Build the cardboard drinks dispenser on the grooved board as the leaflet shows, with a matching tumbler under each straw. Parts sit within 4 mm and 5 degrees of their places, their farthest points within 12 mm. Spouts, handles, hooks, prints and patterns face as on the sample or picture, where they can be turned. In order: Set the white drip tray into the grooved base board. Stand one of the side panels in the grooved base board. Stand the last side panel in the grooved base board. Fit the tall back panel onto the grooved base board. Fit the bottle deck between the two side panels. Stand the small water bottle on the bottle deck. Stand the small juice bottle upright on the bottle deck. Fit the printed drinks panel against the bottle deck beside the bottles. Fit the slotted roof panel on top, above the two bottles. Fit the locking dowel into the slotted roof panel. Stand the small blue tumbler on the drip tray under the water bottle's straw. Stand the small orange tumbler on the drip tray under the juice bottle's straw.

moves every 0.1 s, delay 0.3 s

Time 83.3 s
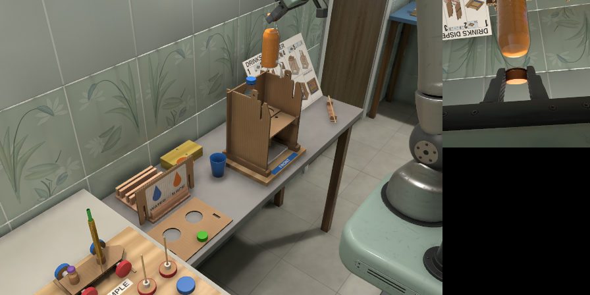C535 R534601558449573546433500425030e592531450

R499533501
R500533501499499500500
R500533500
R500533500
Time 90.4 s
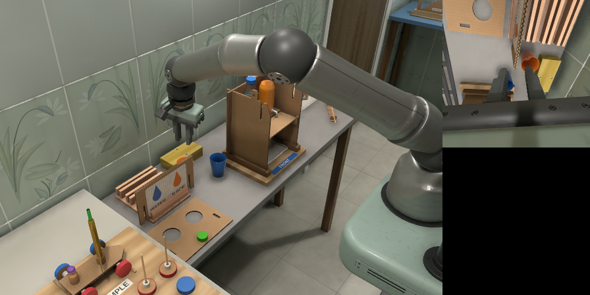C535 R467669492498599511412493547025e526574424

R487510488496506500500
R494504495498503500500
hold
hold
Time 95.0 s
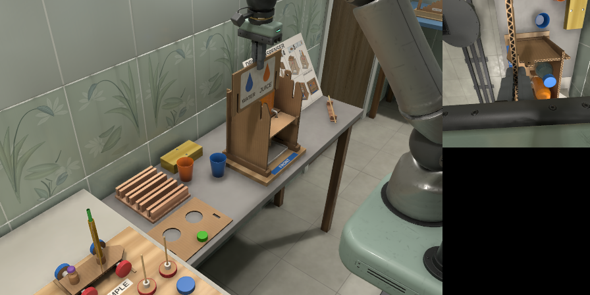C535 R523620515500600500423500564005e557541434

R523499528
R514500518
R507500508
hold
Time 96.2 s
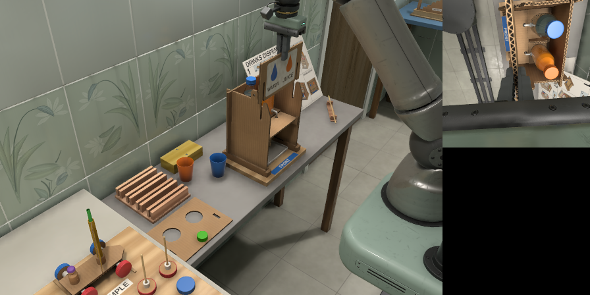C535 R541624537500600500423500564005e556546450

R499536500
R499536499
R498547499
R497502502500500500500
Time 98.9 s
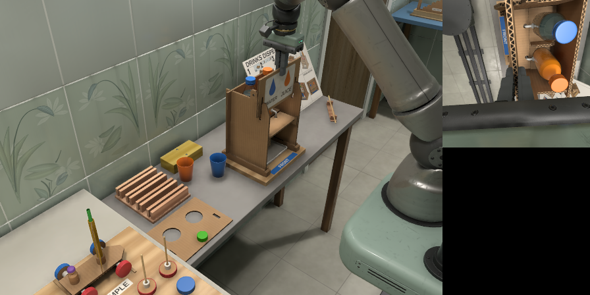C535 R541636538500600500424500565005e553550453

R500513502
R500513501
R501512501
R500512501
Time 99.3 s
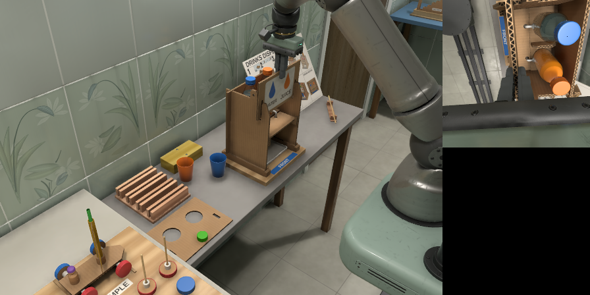C535 R541639538500600500424500565005e552550453

R500512501
R500514502
R501516502
R500514502
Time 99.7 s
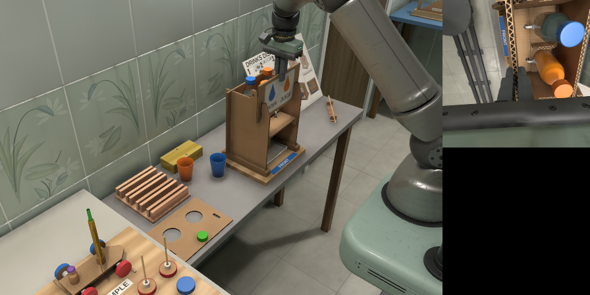C535 R541641538500600500424500565005e551551454

R500514502
R501514502
R501514502
R501514502
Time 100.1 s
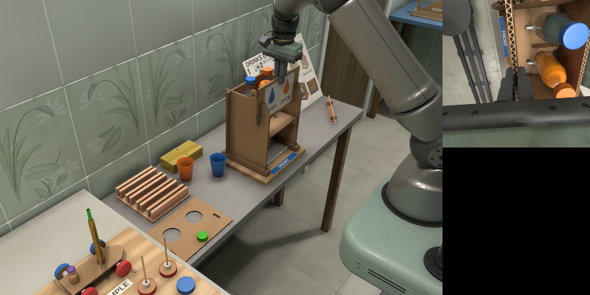C535 R541644537500600500424500564005e551552454

R501514502
R501514502
R501514502
R501514502
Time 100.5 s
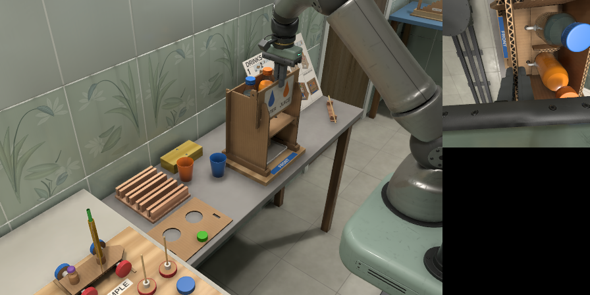C535 R541646537500600500424500565005e550553455

R501513502
R501513502
R501514502
R501515502
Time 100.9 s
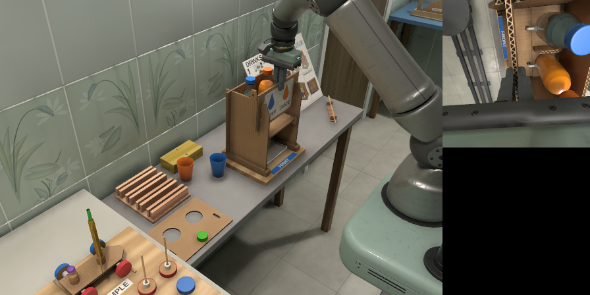C535 R541649537500600500424500564005e549553455

R501514502e493506503
R501514503
R501514502
R501514502
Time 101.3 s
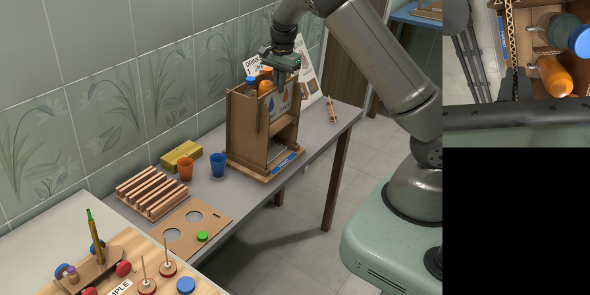C535 R541651537500600501424500564005e549554456

R501514502
R501514502
R501513502
hold
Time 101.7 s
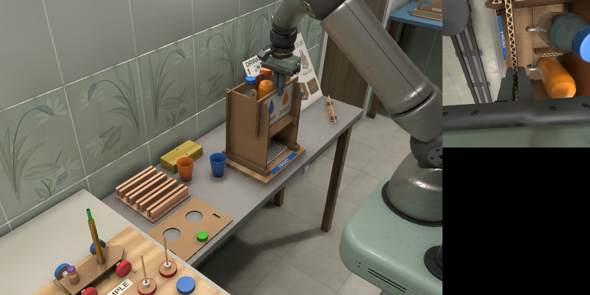C535 R541653537501600501424500564005e547555456

hold
R500513502
R500516502
R500515502
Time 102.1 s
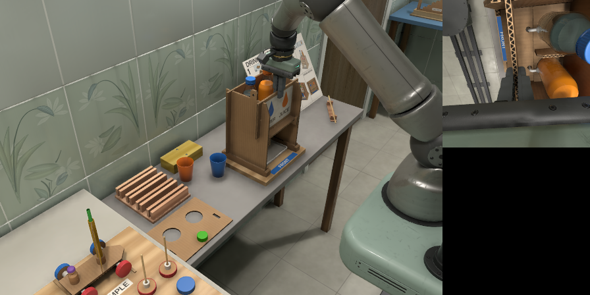C535 R541655537501600501424500564005e547556457

hold
hold
R500511501
R499507501
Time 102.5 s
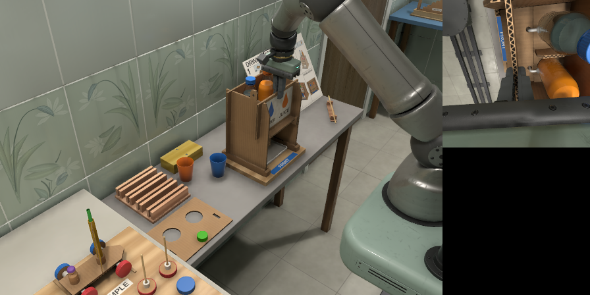C535 R541656537500600500424500564005e547556457

R499503501
R499499501501500500519
hold
R500499500
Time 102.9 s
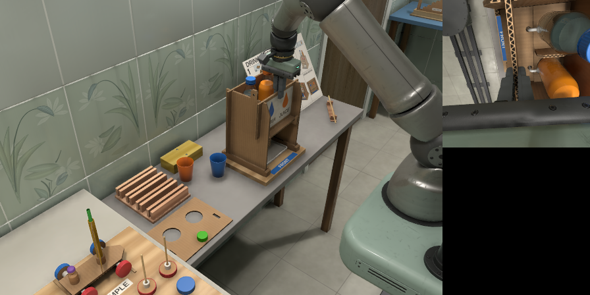C535 R541656538501600501424500564005e547556457

hold
hold
hold
hold
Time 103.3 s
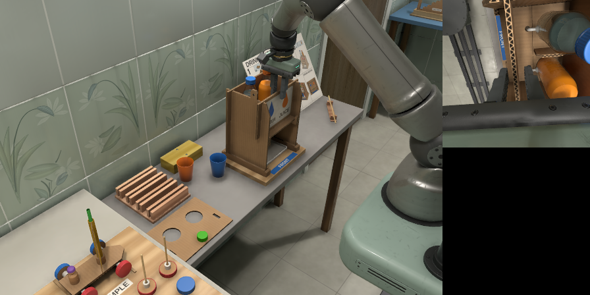C535 R541656538501600501423500564024e547556457

hold
hold
R500501501
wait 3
R500486499
R500473498
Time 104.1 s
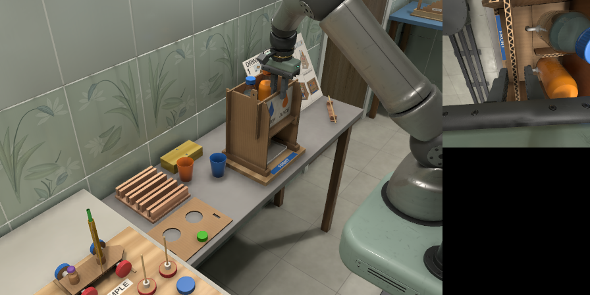C535 R541656538501600501424499564024e547556457

R498475493500498500500
R495486486499494500500
R491494474499490500500
R488499462500486500500e506485472
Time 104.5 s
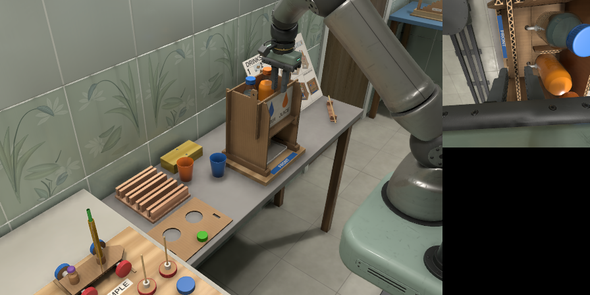C535 R541648537500600502423499564024e549553455

R485502455500483500500e508485468
R483504453500482500500
R482507455500482500500
R480512457500482499504
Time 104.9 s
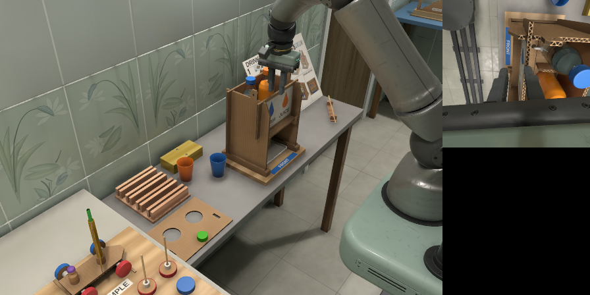C535 R537646524500600501413500550024e552547446

R478519460499481499500
R476525463499481500503
R475529467500482500500
R474532468500482500503
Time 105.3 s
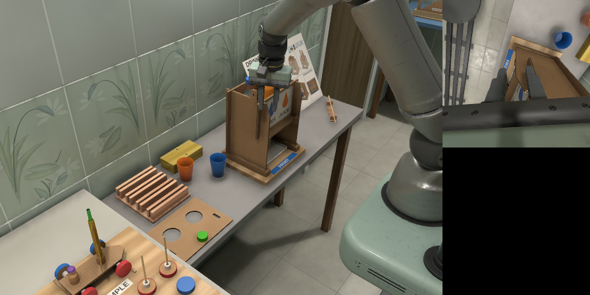C535 R528650505500600501403500524028e556542435

R474533468499482500500
R473533469499482500503e481514493
R473533469500482500500
R473533468500481500503
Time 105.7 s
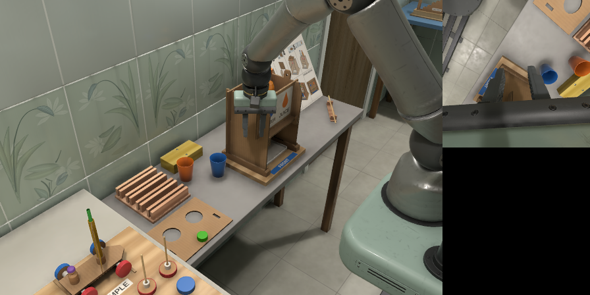C535 R517663490500600501400500496034e552544431

R474533469500481501500
R473533469500482501503
R473533468500482500500
R473533468500482500503
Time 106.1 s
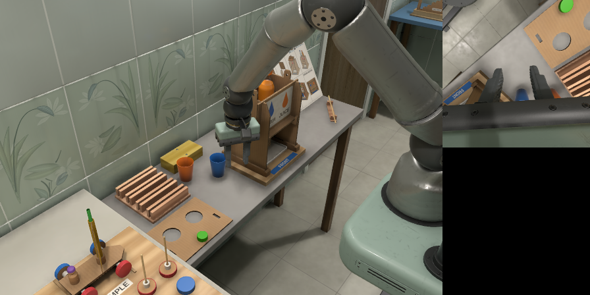C535 R506678476501600501405501468040e544551428

R474532469500482500500
R474532470499482500500
R476529473499484501500e483524491
R480524477500486501500e486521490
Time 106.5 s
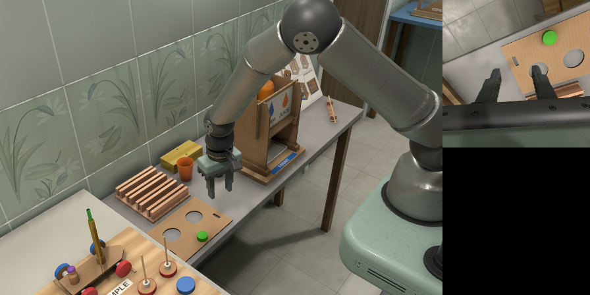C535 R495691464500600501416501446046e535560426

R487516483500490500500
R492510490500494500503
R496505496
hold
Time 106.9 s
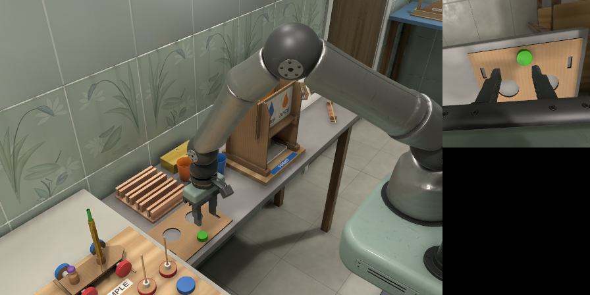C535 R485704452500600500432500427046e528571422

hold
hold
hold
hold
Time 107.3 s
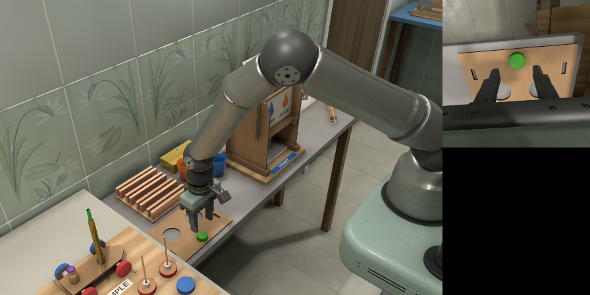C535 R483707449500600500436500423049e526573421

hold
R500513500
R500525500
R499529500
R500525499
R500515500
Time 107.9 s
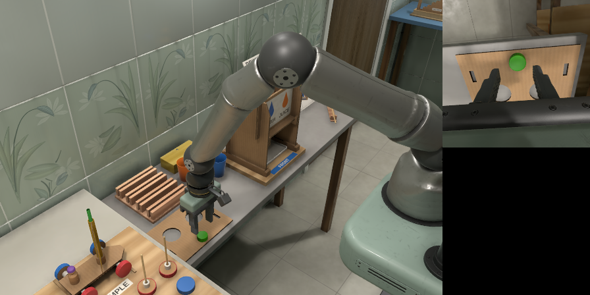C535 R483708449500600500436500423049e525575421

R500505500
hold
R500500500499500500460
R500500500499500500460
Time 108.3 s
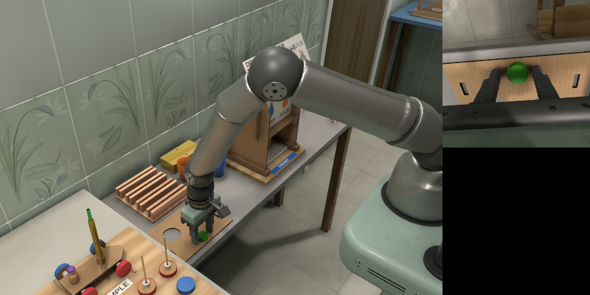C535 R483719449500600500436501423049e521582423

R500500500500500500471
hold
hold
hold
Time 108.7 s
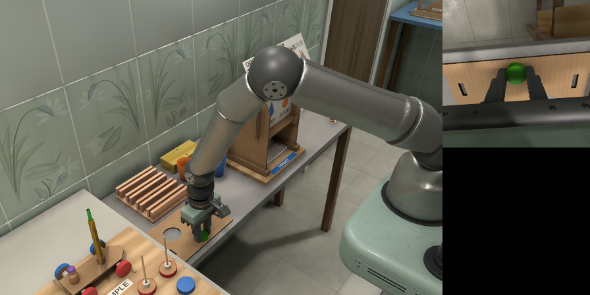C535 R483719449500600500436500423029e521582424

hold
R502484501
R505469502
R510462508
R513461515
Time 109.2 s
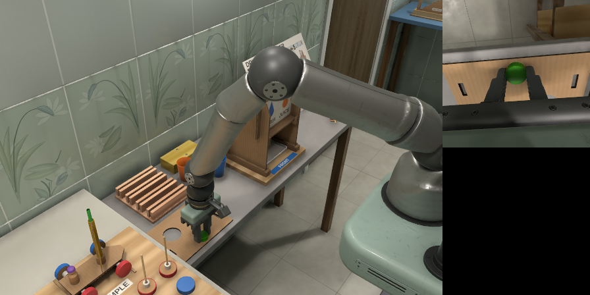C535 R483718449500600500436500423029e521582424

R515458522
R518456525
R518456528
R518456527e525471505
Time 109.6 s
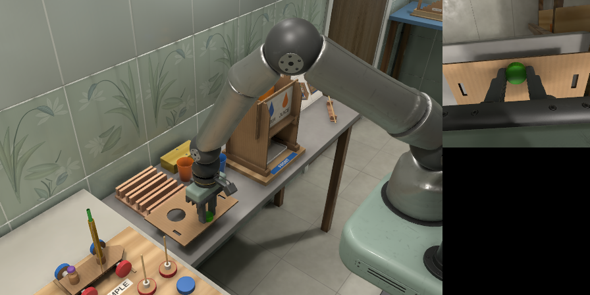C535 R487701454500600500436500423029e528570424

R518455527e526473503
R518455527e527475504
R518456527
R518456527
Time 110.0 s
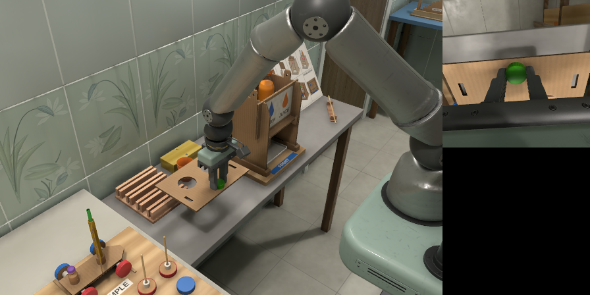C535 R495682465500600500436500423029e539556428

R518455527
R517456527
R517456527
R518456527
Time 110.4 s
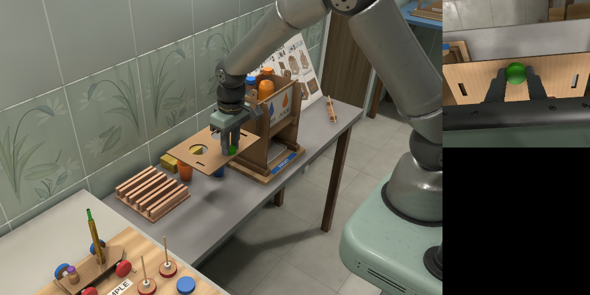C535 R503662477500600500436500423029e551545430

R518460527
R518467529
R521480534
R524491539e500501513
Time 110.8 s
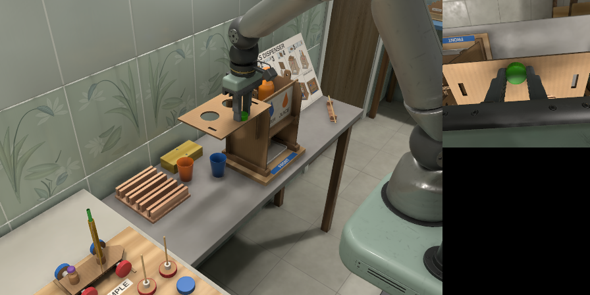C535 R511642489500600500436500423029e563538433

R526498543e496504516
R527501546e495506521
R528502548e496508524
R528502547e496509525
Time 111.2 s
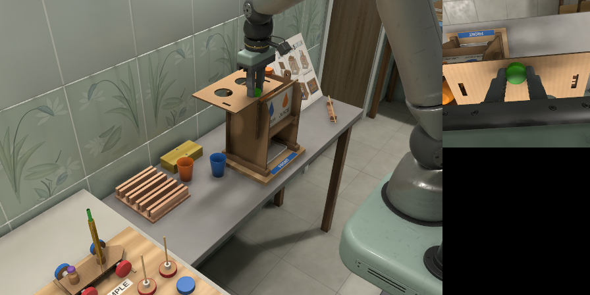C535 R521635505500600500436500423029e568536438

R527501546501500500500e497510526
R526501543e498510526
R520501532e498509520
R513501521
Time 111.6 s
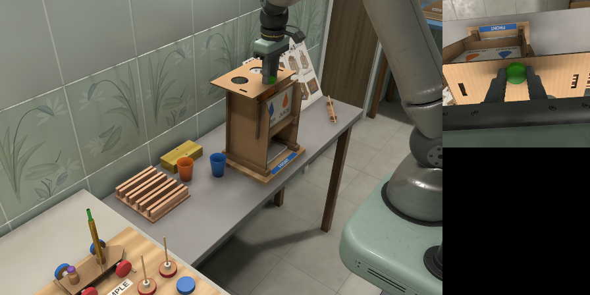C535 R533635526500600500436500423029e565539448

R506500510
hold
hold
hold
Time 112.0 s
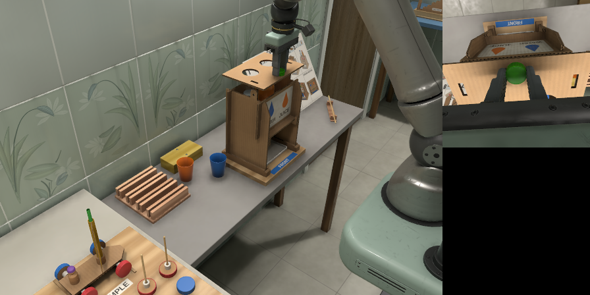C535 R541636538500600500436500423029e565543457

R500501500
R500503500
R500505500
R500505500
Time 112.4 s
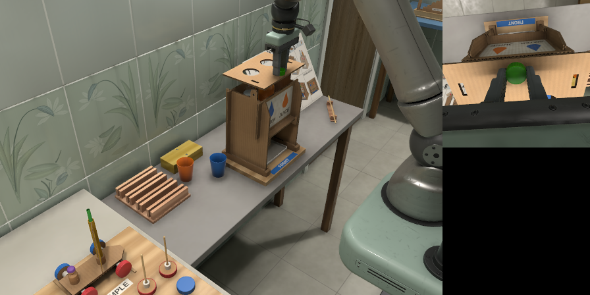C535 R541636538500600500436500423029e565543458

R499505500
R499506499
R500506499
R500505500
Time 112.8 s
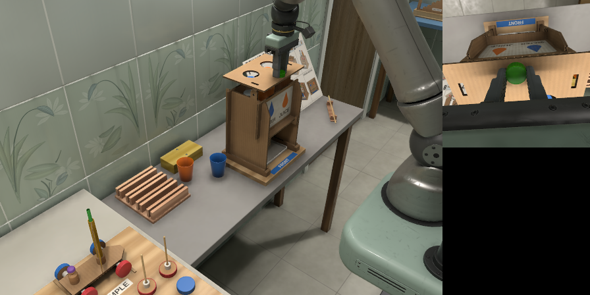C535 R541638538500600500436500423029e564544458

R500505500
R500506500
R500506500
R499505500
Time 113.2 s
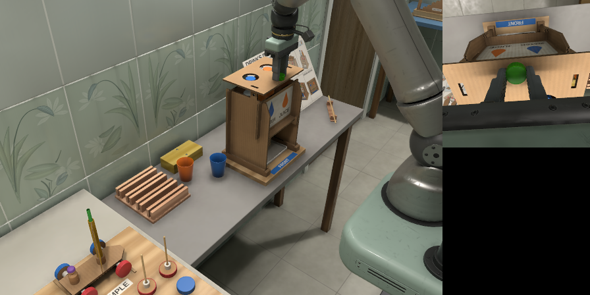C535 R541640538500600500436500423029e563544459

R500505500
R500506500
R500506500
R500506500
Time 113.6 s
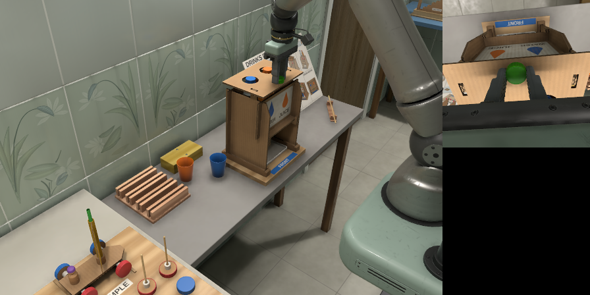C535 R540643538500600500436500423029e563545459

R500505500
R500505500
R500506500
R501506500
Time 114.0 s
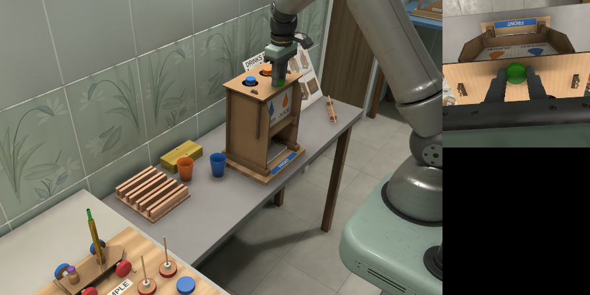C535 R540645538500600500436500423029e562546460

R500505500
R500504500
hold
hold
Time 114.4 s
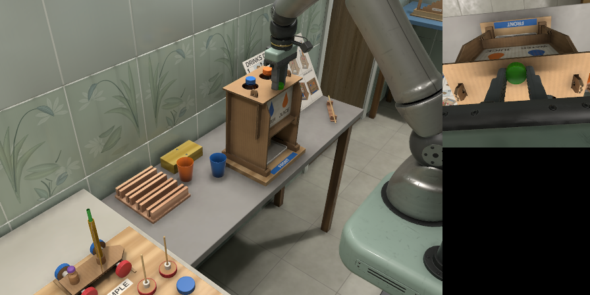C535 R540648538500600500436500423029e562547461

hold
R500500500500500499519
hold
hold
hold
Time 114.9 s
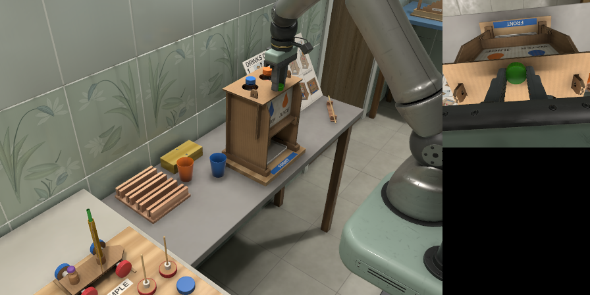C535 R540648538500600500436500423029e562547461

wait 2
R500487500
R501474501
R505476502
R511487505500501500500
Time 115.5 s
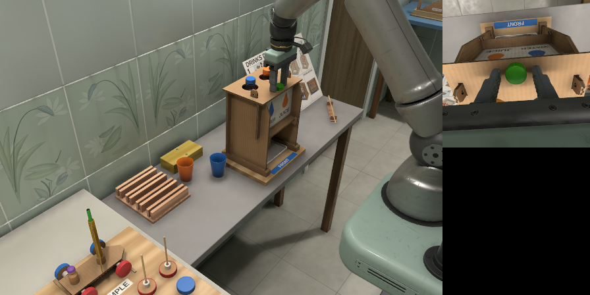C535 R540648538500600500436500423048e561547461

R521498512500503500500
R532506517500504500500
R539511520499505500500e505506517
R543513522500506500500e505507520
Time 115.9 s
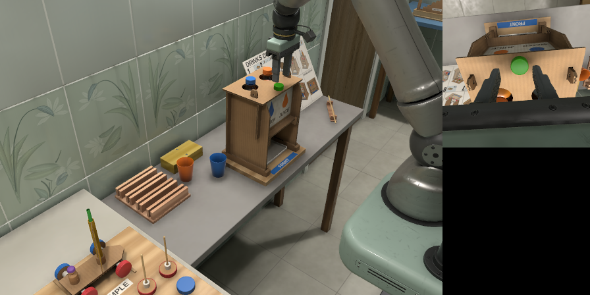C535 R543640539500600500435501424048e565544459

R543516524500507500500e507510523
R541519525500508500497e507513526
R537524526500510500500e505517529
R534528527501512500496e503521531
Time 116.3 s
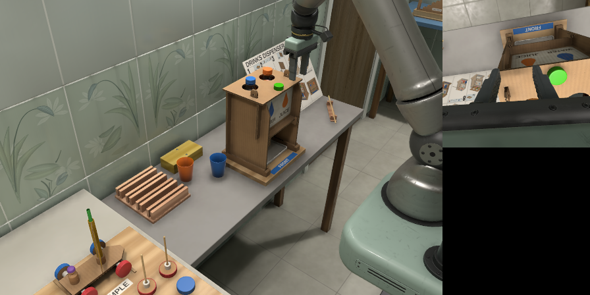C535 R556643546500600500431500428048e567546467

R529533528501514500500
R526536528500515500497
R524537527500515500500
R524537527501515500496
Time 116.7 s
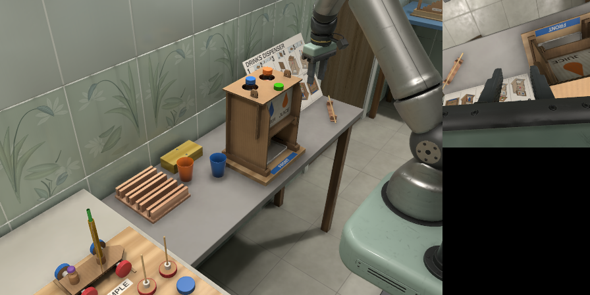C535 R575654559500600500420500440041e570554479

R524537527501515500500
R524537528500515500496
R524537528500515500500
R524537527501515500496
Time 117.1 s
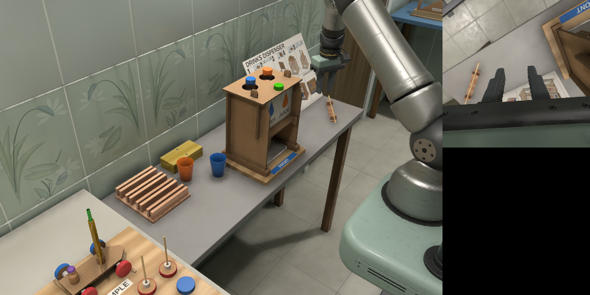C535 R586670571500600500408500460034e572568494

R523537527501515500500
R523537527501515500500
R522535526501514500500
R520530522501513500496
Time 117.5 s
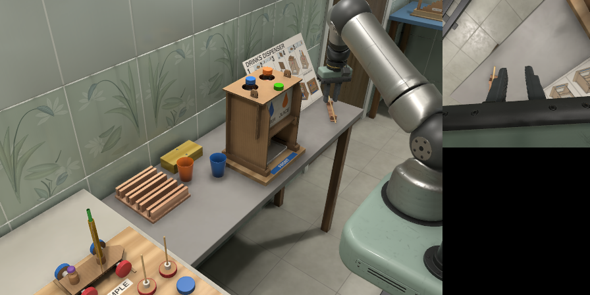C535 R597687584500600499402500482026e578585507

R514521516500509500500
R508512510500505500500
R504505504
R501501501
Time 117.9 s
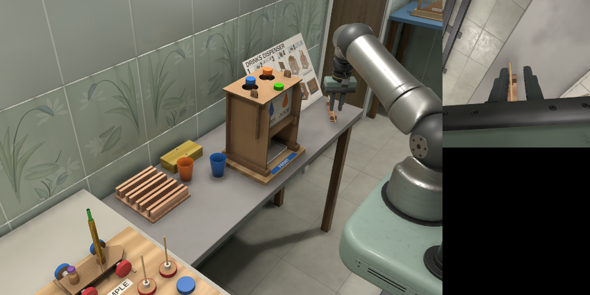C535 R607702595500600500400500504022e587604515

R499499501501500500500
hold
R500500500
R500502499
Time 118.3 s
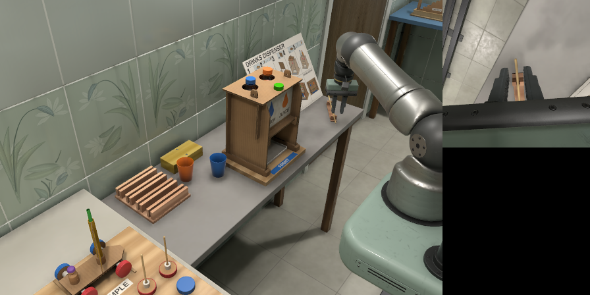C535 R609705597500600499400500508022e591610517

R500509499
R500516500e499514501
R501521500
R500521500
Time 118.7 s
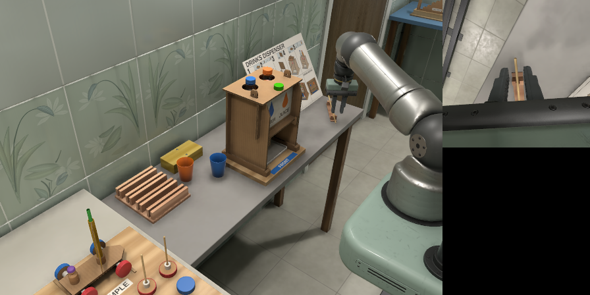C535 R609705597500600500400500509022e590609517

R501519500
R500516500
R500509500
hold
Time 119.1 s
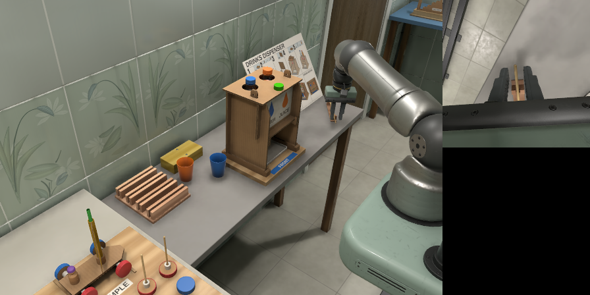C535 R609712597500600500400500508022e591616517

R500500500
R500500500500500500478
hold
hold
